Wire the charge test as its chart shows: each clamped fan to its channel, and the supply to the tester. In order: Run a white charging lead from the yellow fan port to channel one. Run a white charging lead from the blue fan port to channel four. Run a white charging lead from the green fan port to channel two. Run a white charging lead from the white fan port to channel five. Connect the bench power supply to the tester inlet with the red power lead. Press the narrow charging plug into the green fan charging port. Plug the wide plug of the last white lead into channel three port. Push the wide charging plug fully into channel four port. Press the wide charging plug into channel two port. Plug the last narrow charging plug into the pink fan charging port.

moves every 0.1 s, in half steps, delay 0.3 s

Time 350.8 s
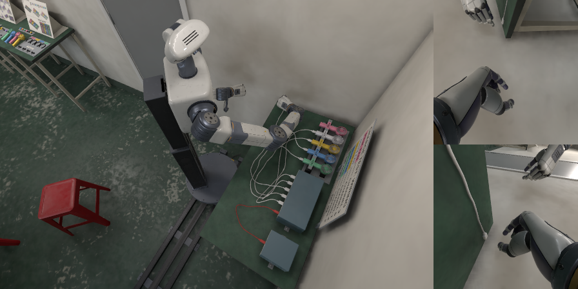C559 R583791492540553575414495550009t515529625i515564626m506543574r490540566l478539560e542727390 L509783518502564576400500502015t516475624i515432625m507456574r490460566l478460559e404751500

R500520500
R502510501
hold
hold
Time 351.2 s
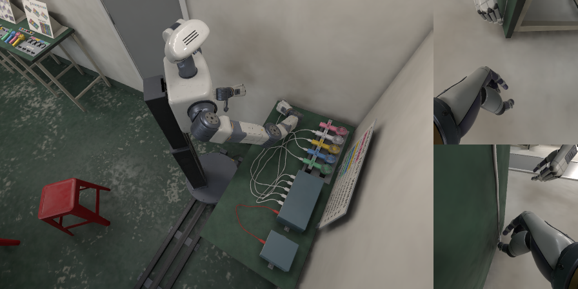C559 R583798492541553574414495551009t515529625i515564626m506543574r490540566l478539560e539730395 L509783518502564576400500502015t516475624i515432625m507456574r490460566l478460559e404751500

R503502499t501506500i500493500
hold
Ri501493500
Rt502507499i501493499
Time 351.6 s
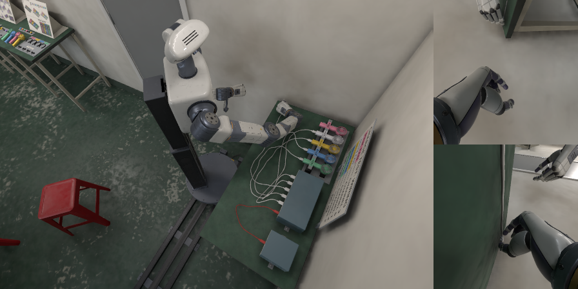C559 R583799492541553574414495551009t514530625i515564626m506543574r490540566l478539560e538730396 L509783518502564576400500502015t516475624i515432625m507456574r490460566l478460559e404751500

Rt502507498i501492498
Rt503516494i503483493m500500498r500500497l501501498
Rt504525490i505475488m500500497
Rt503517494i503483493m500500497r500500497l501501497
